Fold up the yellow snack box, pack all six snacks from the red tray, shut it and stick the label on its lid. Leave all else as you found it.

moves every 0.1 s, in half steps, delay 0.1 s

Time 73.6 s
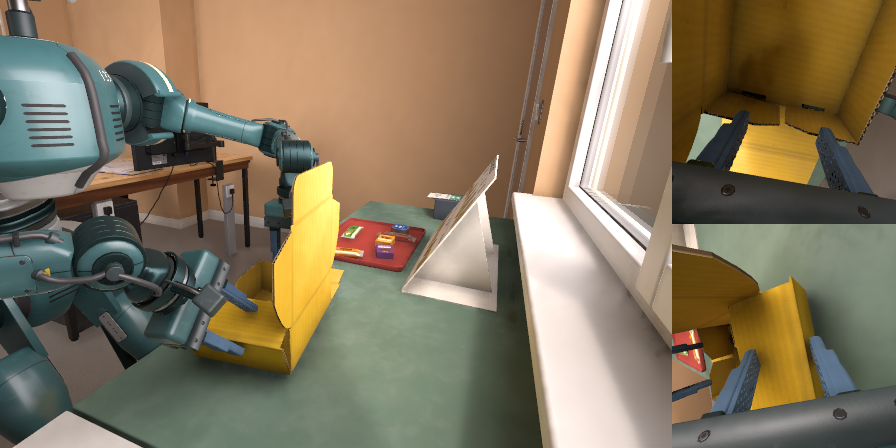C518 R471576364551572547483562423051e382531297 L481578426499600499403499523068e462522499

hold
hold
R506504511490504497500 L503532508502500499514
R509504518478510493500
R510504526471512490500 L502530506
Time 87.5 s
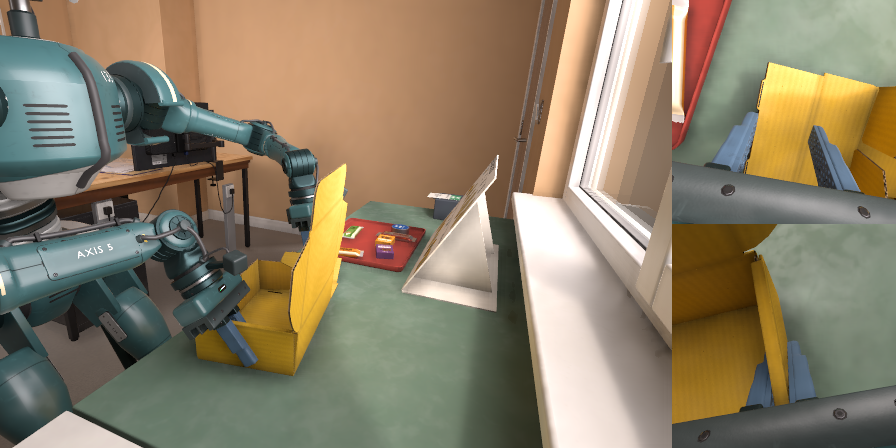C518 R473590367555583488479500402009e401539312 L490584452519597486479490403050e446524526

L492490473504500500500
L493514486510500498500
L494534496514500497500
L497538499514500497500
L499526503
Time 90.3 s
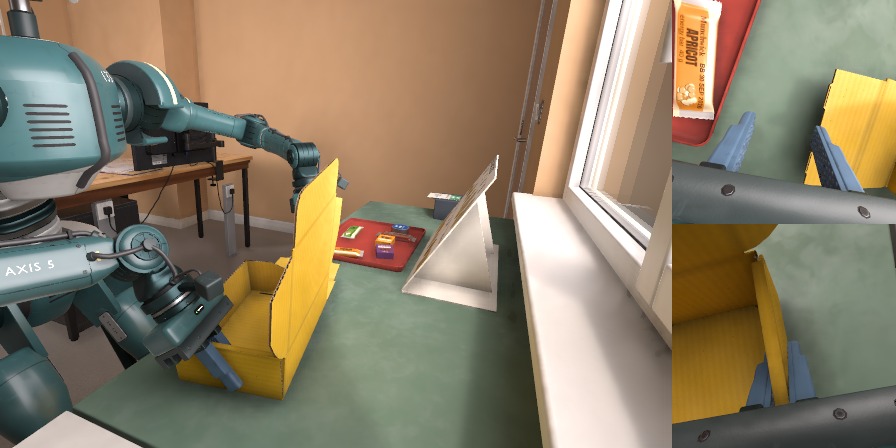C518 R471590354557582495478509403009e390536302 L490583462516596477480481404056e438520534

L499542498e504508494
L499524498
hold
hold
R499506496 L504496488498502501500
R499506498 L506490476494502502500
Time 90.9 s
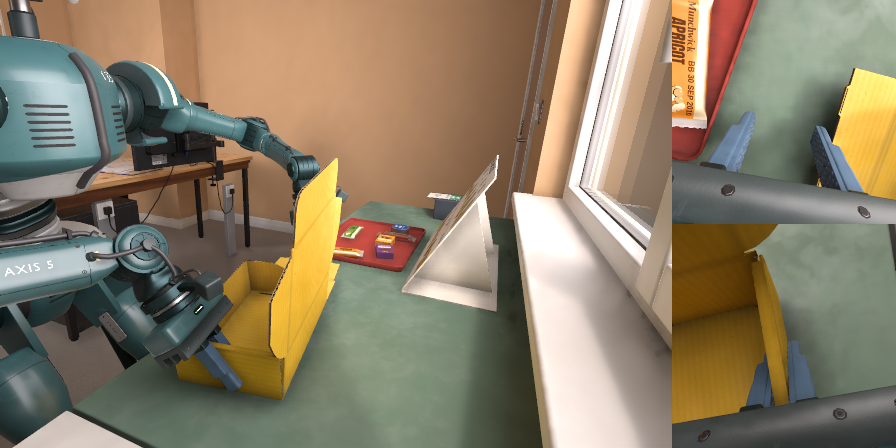C518 R471590354557582495478509403009e390536302 L490589461516596477480481404056e439522534

L505480473488502502500
R499506498 L500472477480500503500
R500506500 L493464469470500507500
L489462459465502509500
L486468445462502508500
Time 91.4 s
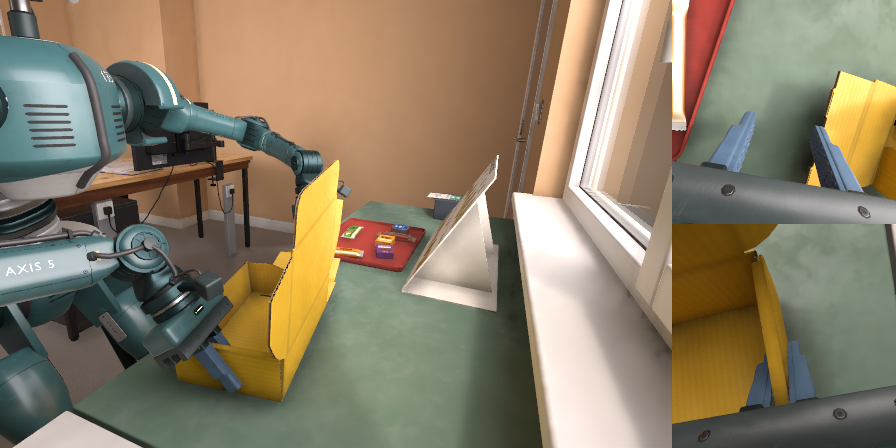C518 R471590354556582493477507403009e390536302 L491584456514593465480468407055e438521534

L484478433464500507500
L483488430465500509500
L483498432463502509500
L484510433462502508500
L483524432462500508500
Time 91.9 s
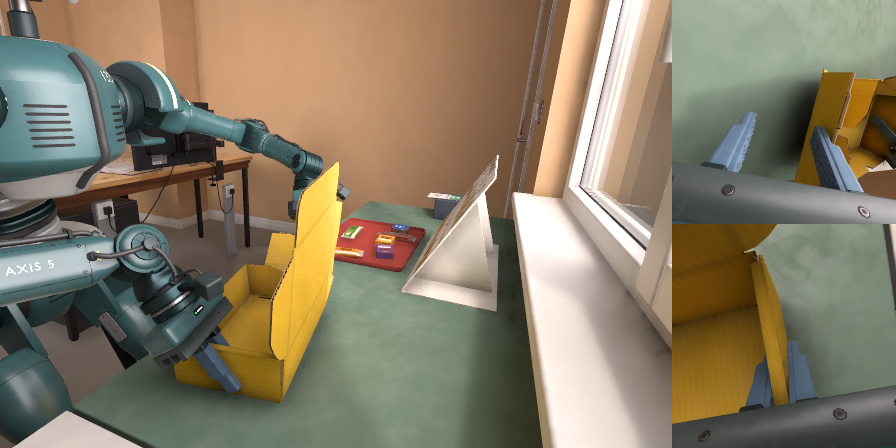C518 R470590353556583492478506403009e390536303 L488578441507578437483439423056e437524534

L489528440470500507500
L493524452479500506500
L493510458486500503500e508520482
L492500467492500501500
L494486477
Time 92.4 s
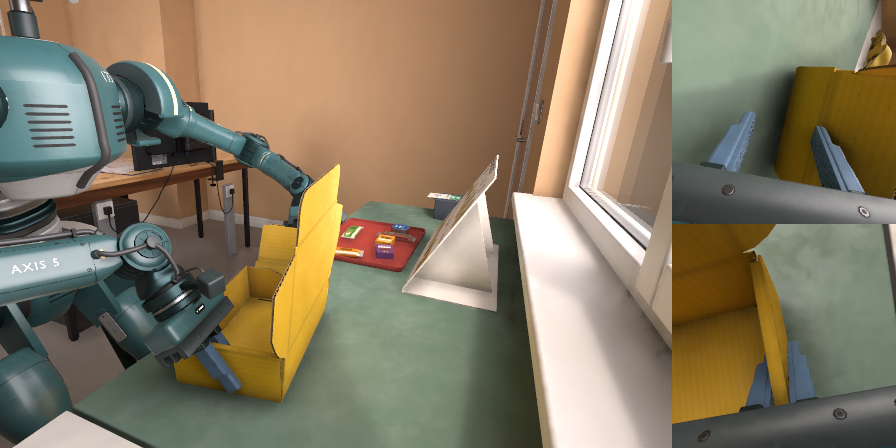C518 R471590354556583491477505403009e391536303 L485583427504560420487421440057e438533529

R501506504507498495500 L497480486
R501506504503500497500 L498478490
R501506504497500497500 L500482489
R501506502493500498500 L496484484506500498500
L496484478511498496500
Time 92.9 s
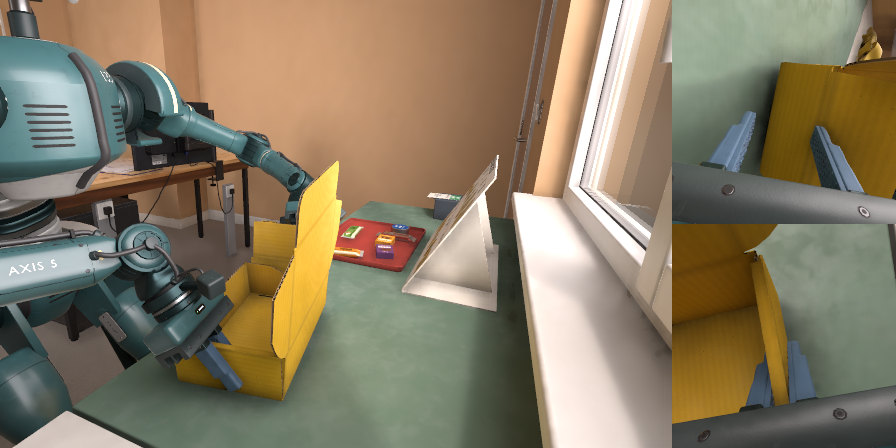C518 R471590354556582493478507403009e390536303 L484578423503559419487420441056e440532528

R499508498492502501500e510498505 L495488476516492492500
R497510499490502502500 L495494474518488485500
R497510499488500502500 L495498474520486480500
R497508499491500499500 L494500472521486477500
L492500467523486476500
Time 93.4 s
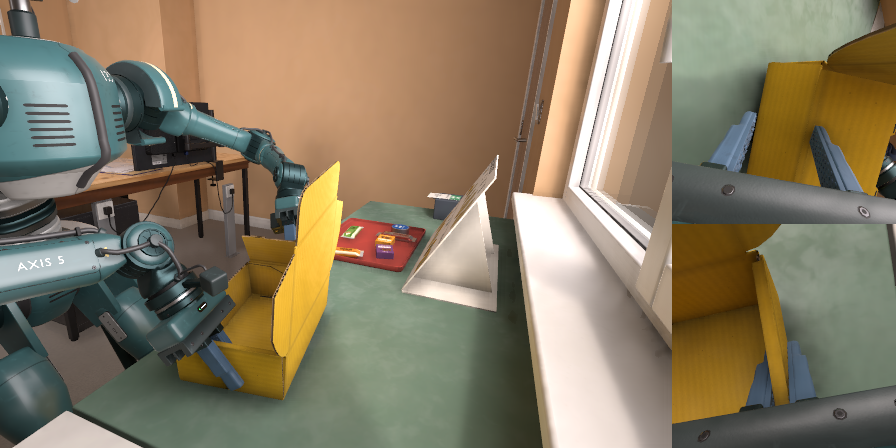C518 R471590354556583491478504402009e392535303 L483576418516570430484432429055e444530525

R500508506493500498500 L491502463523486475500
L495506468524486474500
L495508474527488475500
L497508480526490478500e526518443
L498508484523492481500
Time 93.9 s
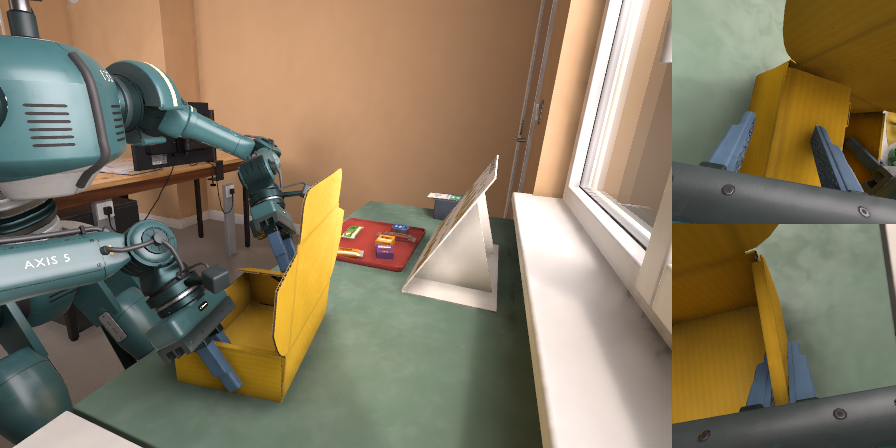C518 R471590354555583487478499402009e393535304 L482576411541576449480453414056e450536513

L499506492515496488500
hold
hold
hold
hold
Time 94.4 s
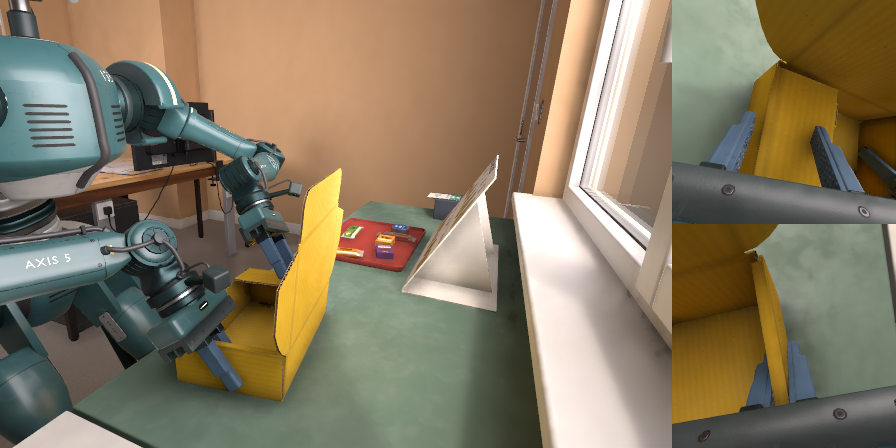C518 R471590354555583488478500402009e393535304 L481576409550576459479464409057e453537506

L500510504510500498497
L498516507520498497500
L501520508528498494497
L500520506531500493500
L501520508530500493497
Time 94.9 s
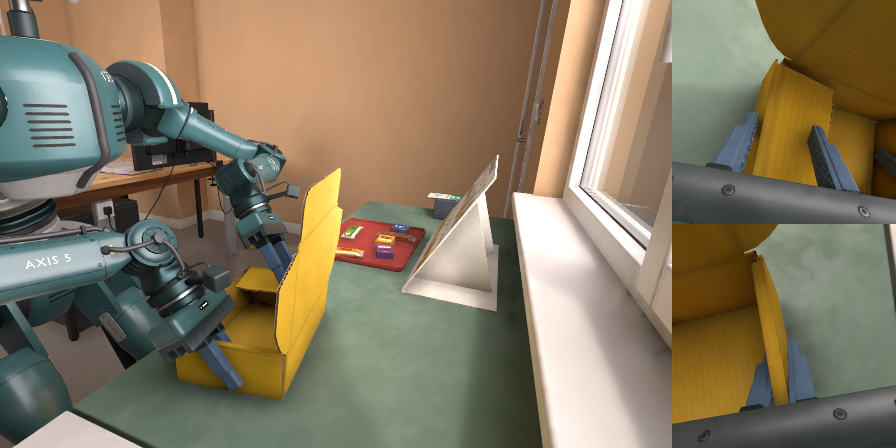C518 R471590355555583488479500402009e393535304 L481578410551579466480473406051e455538502

L502526512528500496500
L505526513526500497497
L504524511520500497500
L503522509512498498497
L503522509
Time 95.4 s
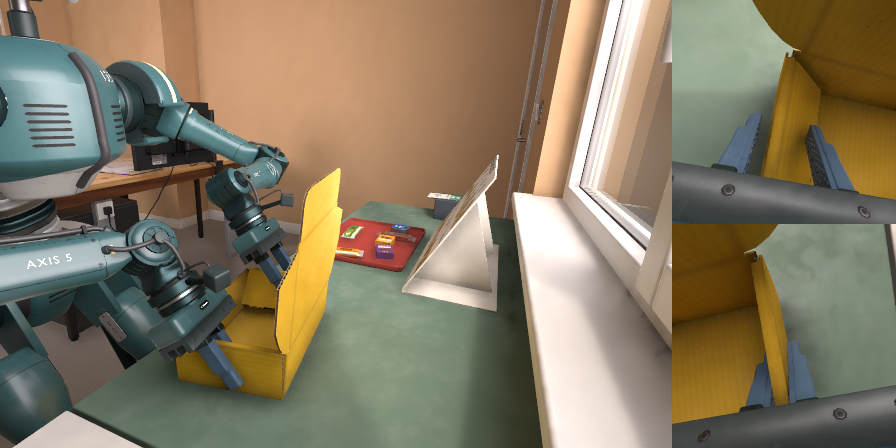C518 R471590355555583488479500402009e394536304 L481583412556582486478498402046e457538494

L502514506502500499497e501498502
hold
L501502502500500500497
hold
L501502502501500502497
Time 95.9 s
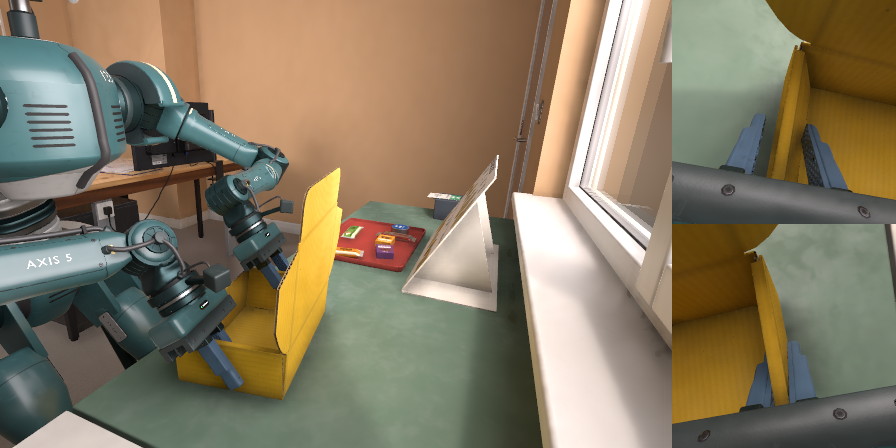C518 R471590355555583488479500402009e394536304 L482586413556582488478500402038e457538494

L502500499501500502462
hold
L503498503
L503498508
L502498506
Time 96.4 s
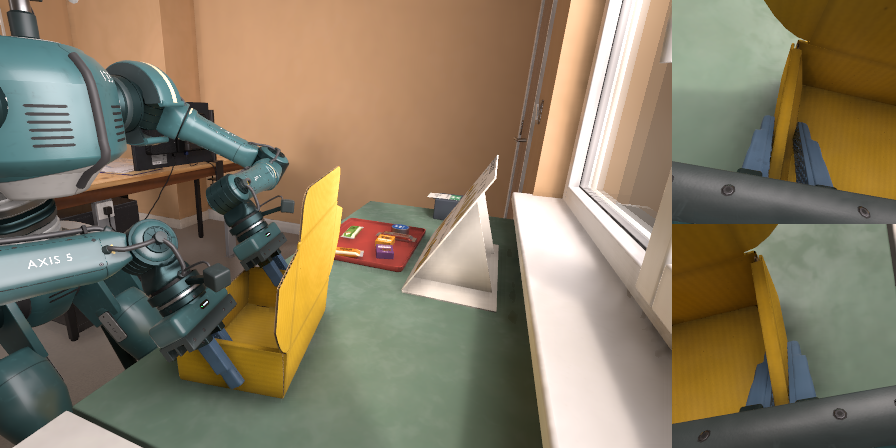C518 R471590355555583488479501402009e394536304 L482586413555582487478499402019e457538495

hold
hold
hold
hold
hold
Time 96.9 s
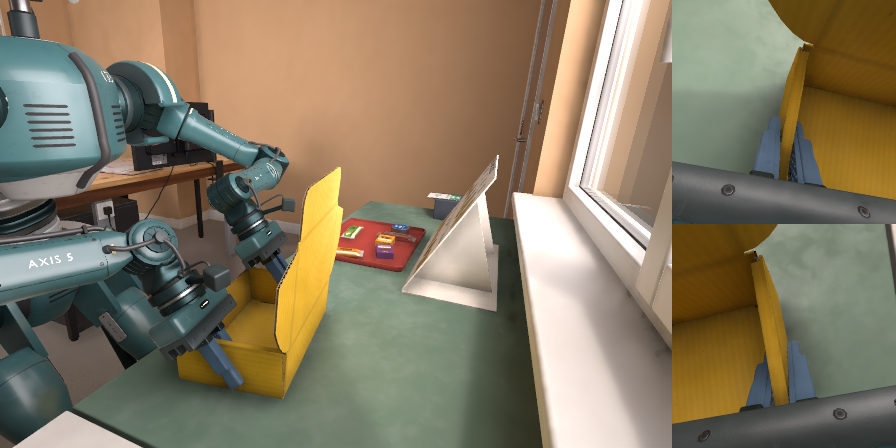C518 R471590355555582488478500402009e394536305 L482586414556582489479501402009e457538495

hold
L499512498497502499507
L499524498
L498534501
L499544503500500500500
L498542501
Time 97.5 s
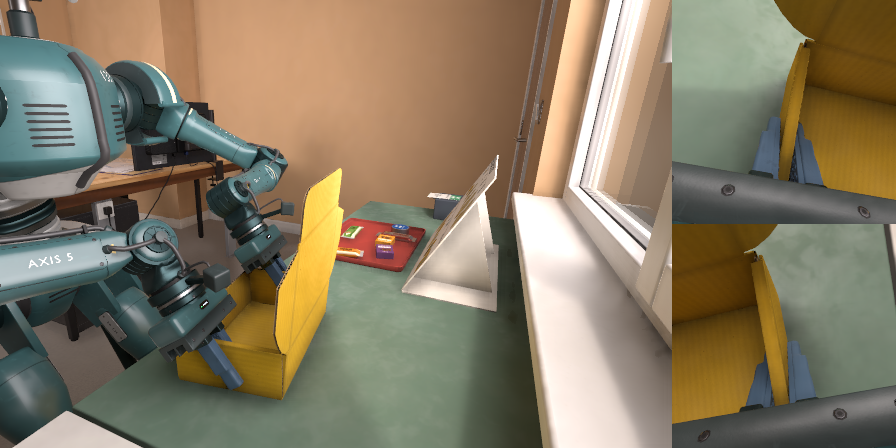C518 R471590355555583487478500402009e394536305 L482587414557581488479500402010e456539495

L501540502
L501540502
L501540502501500502507
L503540501
hold
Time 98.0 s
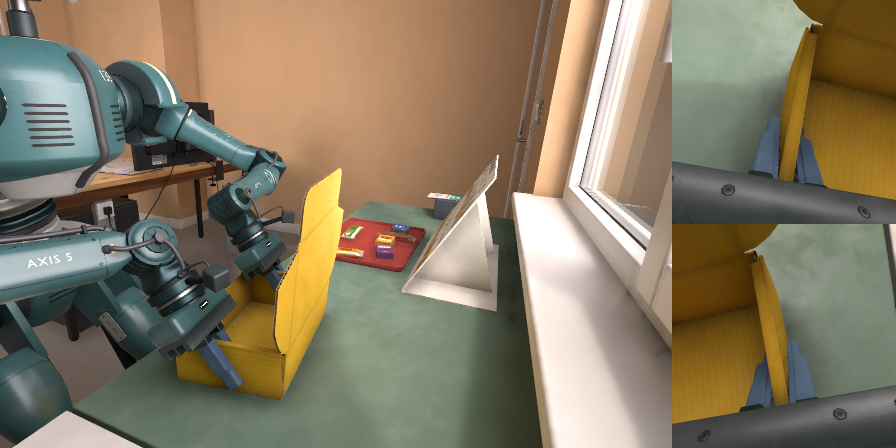C518 R471590355555583487478500402009e394536305 L482591413555583488479500402010e456541494

hold
hold
R503498501 L504518500499500496490
R505490507500502496500 L505504502e502494506
R507484514500504496500 L512490508500502494500
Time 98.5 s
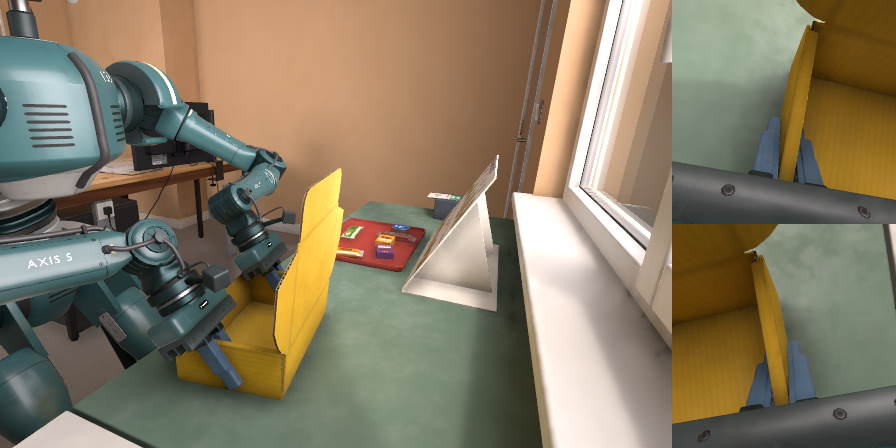C518 R471590355555583487478500403009e394536305 L481592414554583488479500402010e456541494

R510480522501506497500 L521478516498506494500
R510486528502508499500 L526478524499508498500
R510492528503508501500 L531486527499510498500
R507498519 L522494520
hold
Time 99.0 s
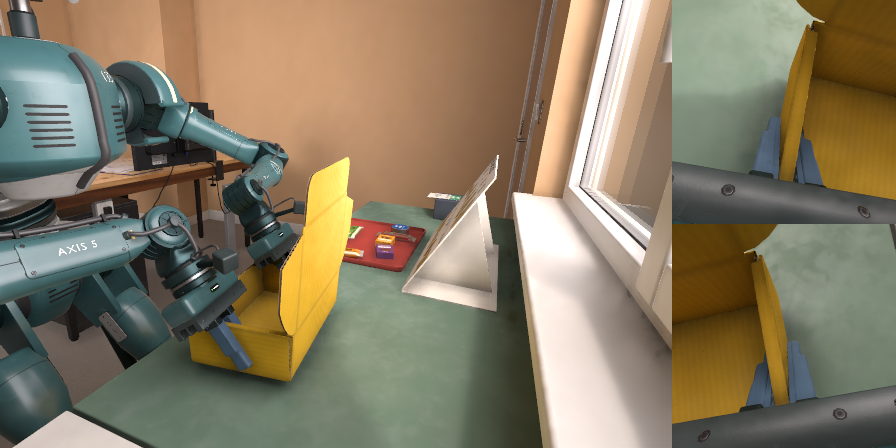C518 R473587361556582484472500404009e399537309 L487588419555582485473500404009e456536501

hold
hold
hold
B500503499
B501507498
B502513496
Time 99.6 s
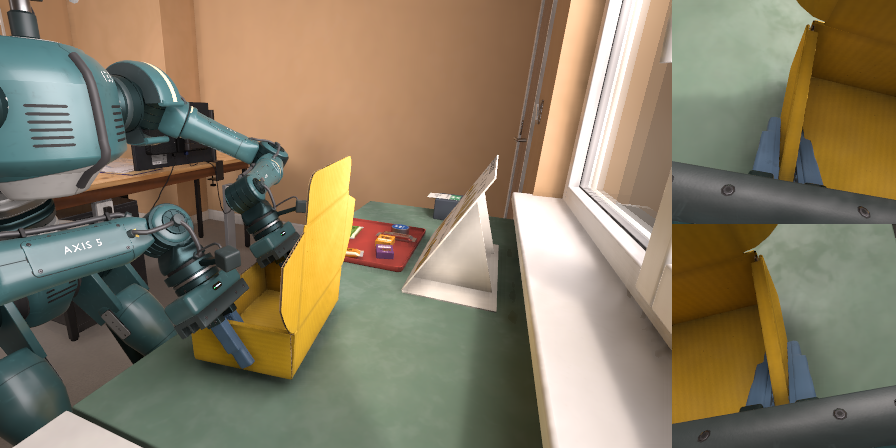C518 R473587361556582484472500404009e400538310 L488588419555582485473500404009e456536502

B503518494
B504523492
B505527491
B505530490
B505533488
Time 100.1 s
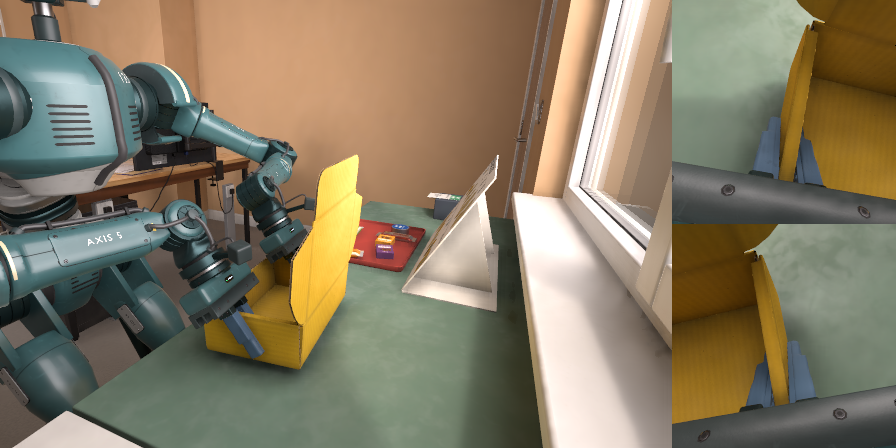C518 R476587368555582483470500405009e401538318 L492588425555582484471500404009e462536509

B506536487
B507538487
B507539487
B506538487
B506538487
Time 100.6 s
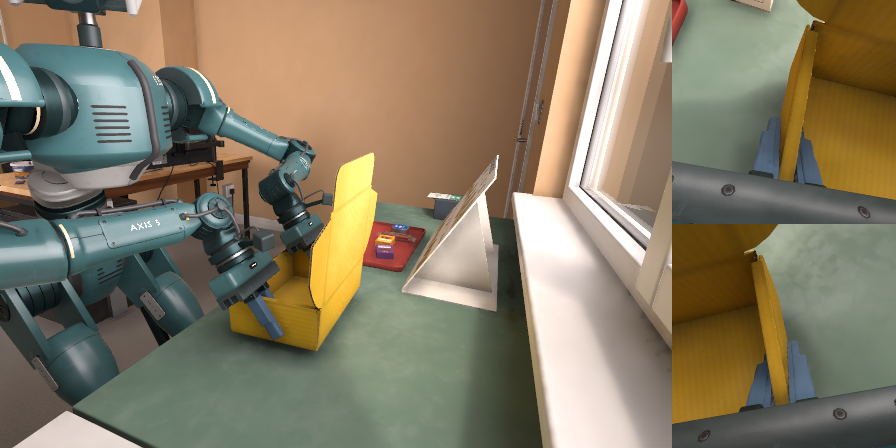C518 R482587380554582480466500406009e405538333 L500588437554582481466500406009e474536521

B506536488
B506534488
B505531489
B504528490
B504523492
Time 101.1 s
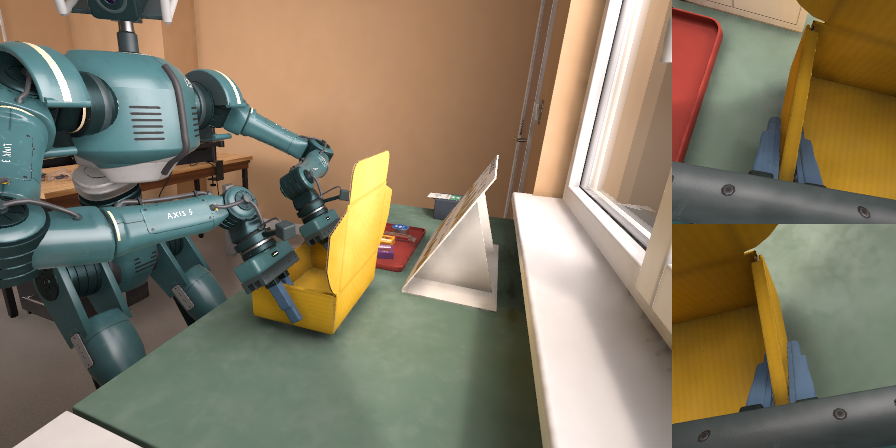C518 R488587391553582478461500408009e409538348 L509588447553582479462500407009e487536533

B503518494
B502514496
B501509497
hold
hold
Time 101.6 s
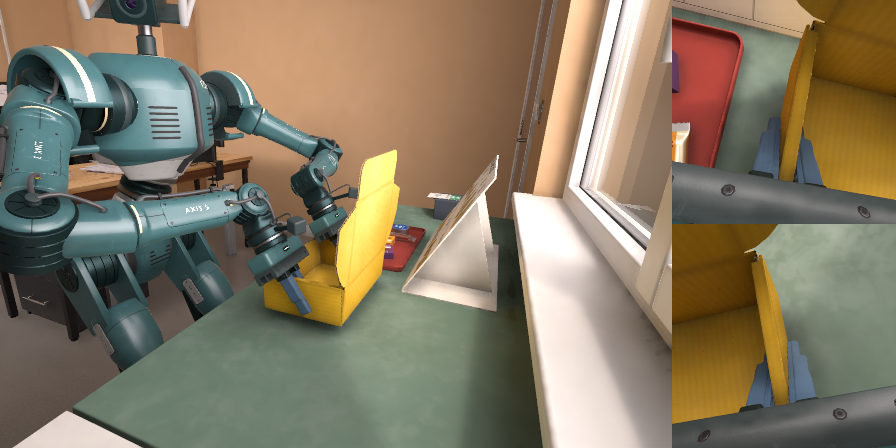C518 R492587397553582477460500409009e411538356 L513588453552582478460500408009e493536539

hold
hold
R500502500500500500500 L500502500500500500500
R500508496 L503508497
R499514492 L504516494
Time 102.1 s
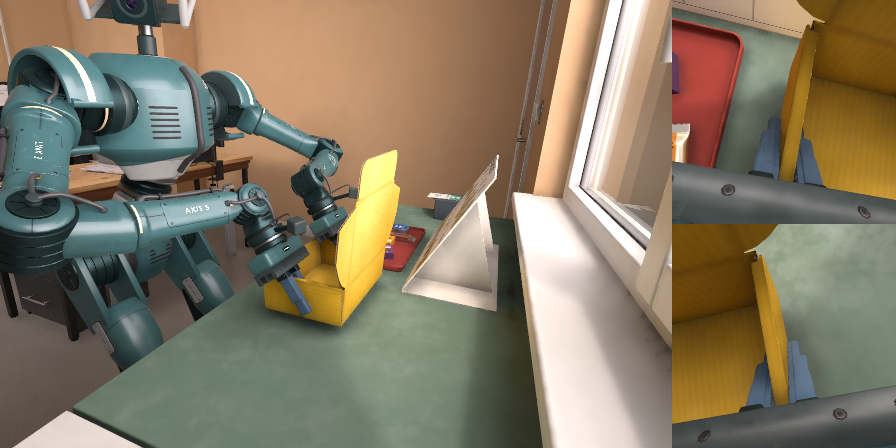C518 R492587397553582477459500409009e411538356 L513588452552582478460501408009e493536539

R500518489501500502500 L506520493
R501518491 L507520495
R500512494 L506512500499500498500
hold
hold
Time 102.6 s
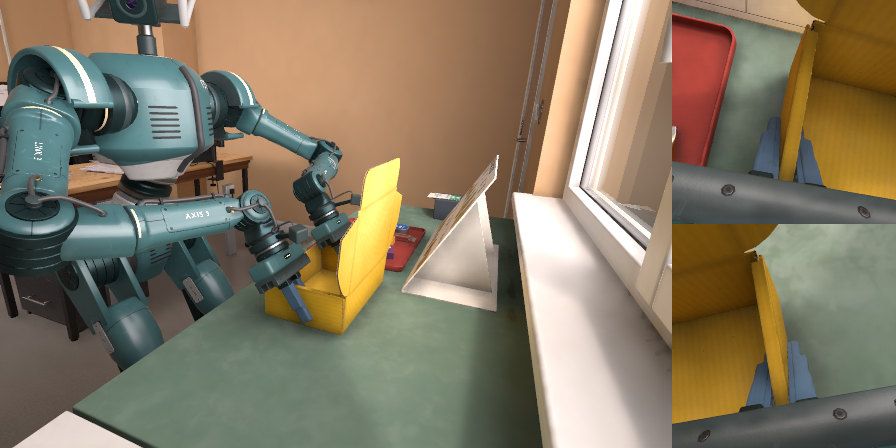C518 R492590396552582476459500409009e411539356 L514591451551583478460500408009e493537537

R499506496499498498539 L505506502499500496539
hold
hold
hold
hold
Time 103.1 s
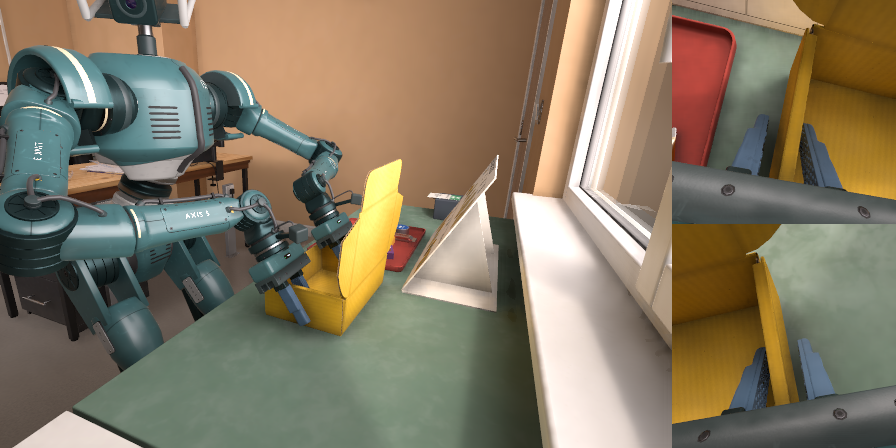C518 R492590395552582477459500409033e411539356 L514591451552583477460500408036e493537537

hold
R499508496500500500500
hold
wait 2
R497502497 L501504502
R492484501 L495482504
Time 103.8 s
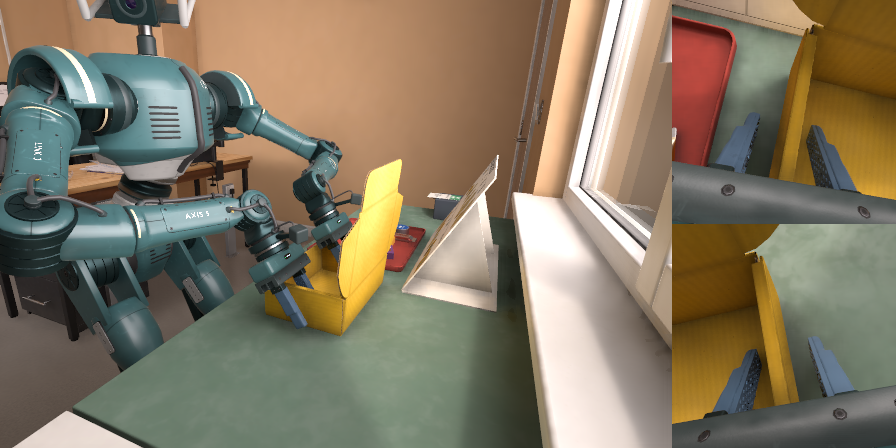C518 R492590395551582477459500409048e411539356 L514591451552582477460500408048e493537537

R486458503 L488454509
R487426505 L486418509
R485414501500498500500e502462482 L492404514501498502500e516456509
R469422486500490504500e482452468 L514426531503490514500e513454519
R450440467502480512500 L534460551506484528500e506460534
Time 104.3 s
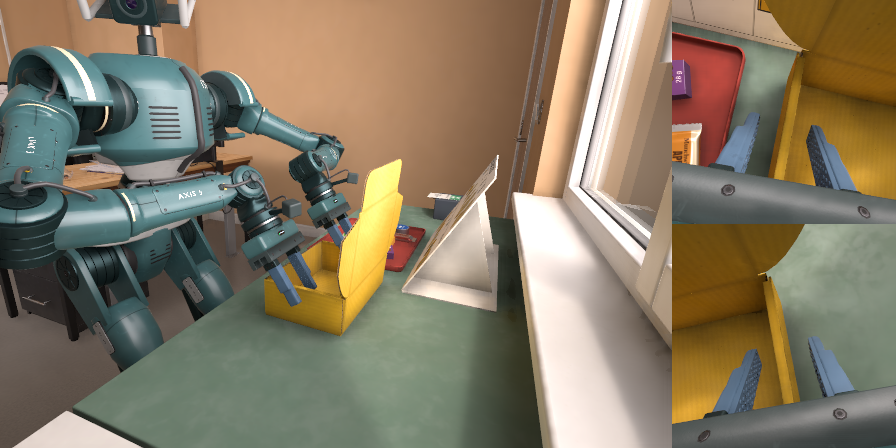C518 R489577396552582477460500408048e410534353 L512577453552582477460500408048e495532539

R435464456502472516500 L544486563508480533500
R428478450502470518500 L547494564509480535500
R425486447503468520500 L545500564509480535500
R425486447503468520500 L547498564509480535500
R425486447503468520500 L547496564509480535500
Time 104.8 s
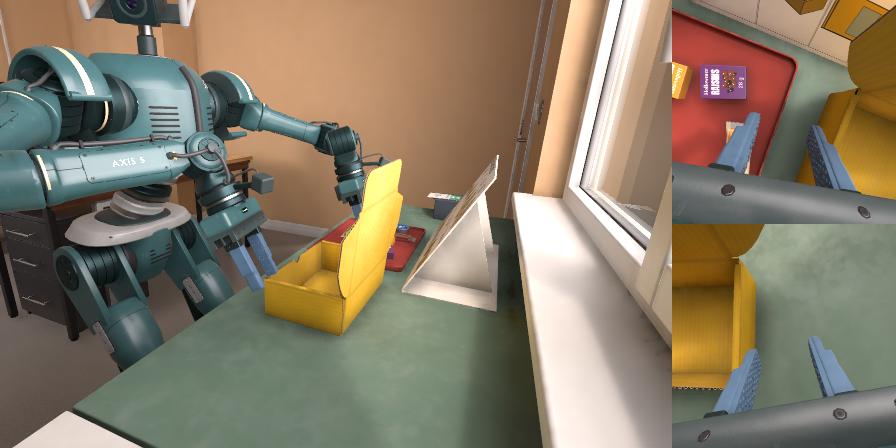C518 R472567385544589490482498402048e391521342 L522572468529595490476497403048e495524547

R424488445503470520500 L544498563508480533500
R424486445503470520500 L538498556509482529500
R425488447501470521500 L532498546507486525500
R433488452501472519500 L520498527504492516500
R447490460501476515500
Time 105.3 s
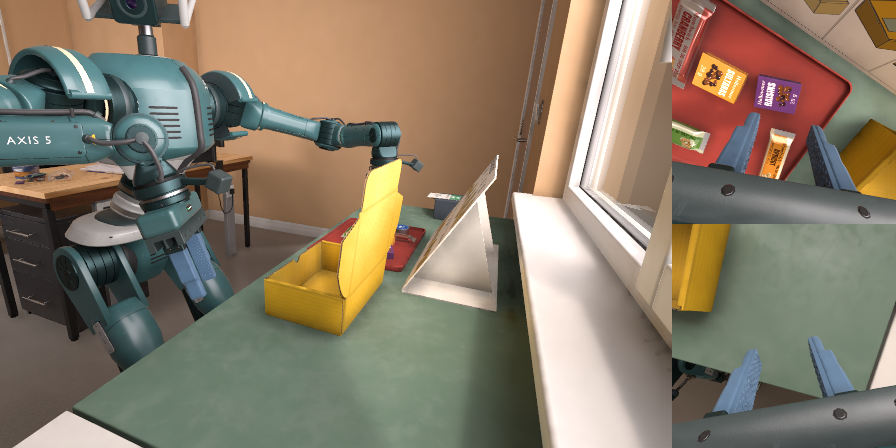C518 R452564371528596502510499400048e368510340 L533571483502600499493499400048e495521548

R468494476501486508500
L500500500
hold
hold
hold
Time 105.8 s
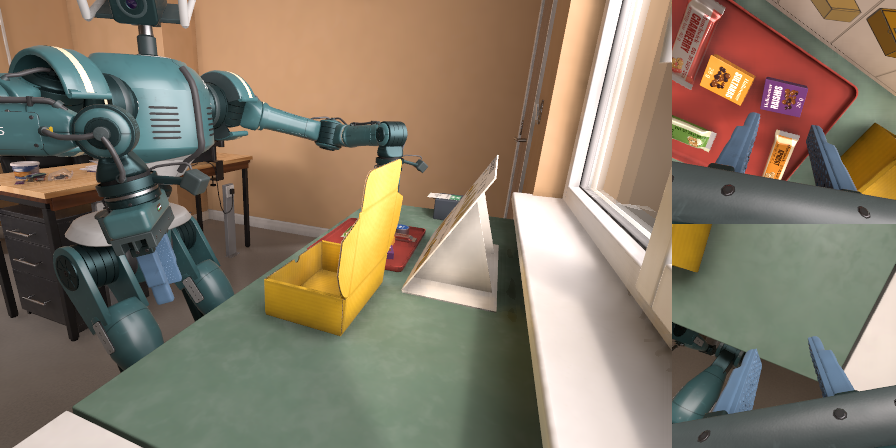C518 R445562366522597506521501402048e361507341 L534571484500600500494500400048e495521548

hold
R499500498
hold
R497500499
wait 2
L500500500500500500524
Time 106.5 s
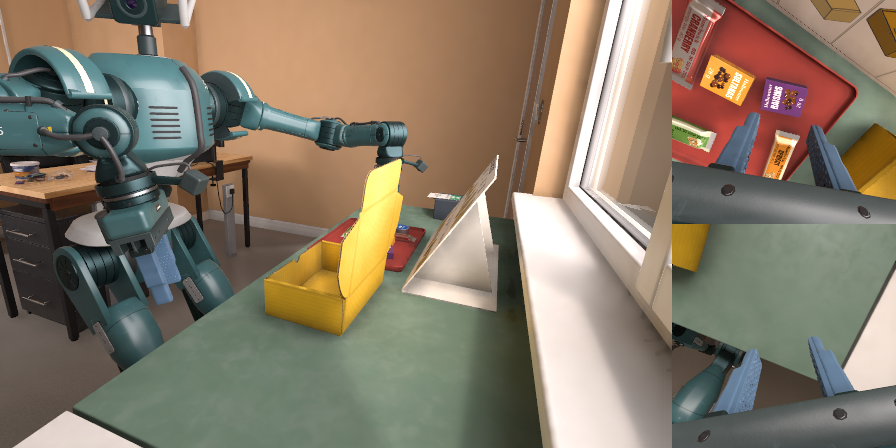C518 R444562366522597506521501402048e361507341 L534571484500600500494500400048e495521548

hold
hold
hold
hold
hold
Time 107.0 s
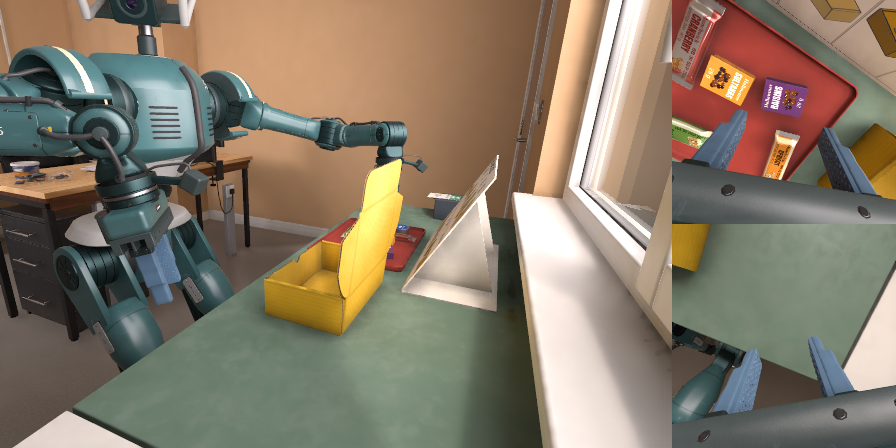C518 R444562366522598506521501402048e361507341 L534571484500600500494500400072e495521548

L500506500
L497532499
L494562500e496518500
L494582500e493526498
L496584501500498500500e492528496
L498572501e493526494
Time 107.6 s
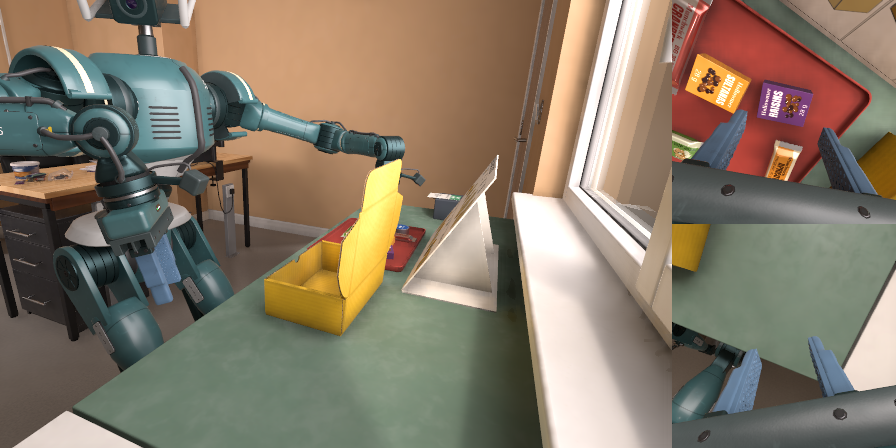C518 R444562366522598506521501402048e361507341 L533581484500600500494500400072e494525548

L498556501e494520496
L500532500
hold
hold
hold
